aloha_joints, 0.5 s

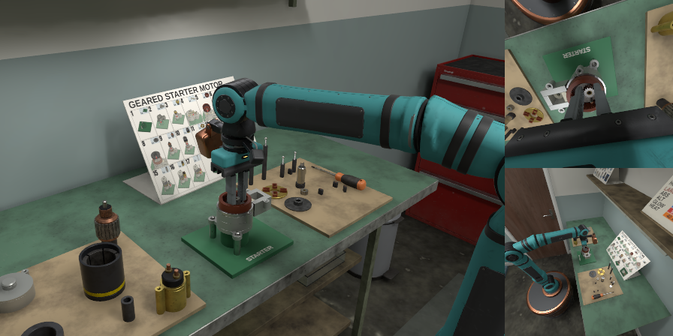R joints -3 -9 104 0 86 14, 557 25 145, -1 0 -100, 20 98 0, 19. Base. Camera 8 739 654, 52 -73 -44, -80 -59 4
[-0.050, -0.163, 1.823, 0.002, 1.493, 0.250, 0.18, 0.000, 0.000, 0.000]

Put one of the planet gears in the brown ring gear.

[-0.047, -0.167, 1.832, 0.005, 1.486, 0.247, 0.08, 0.000, 0.000, 0.000]
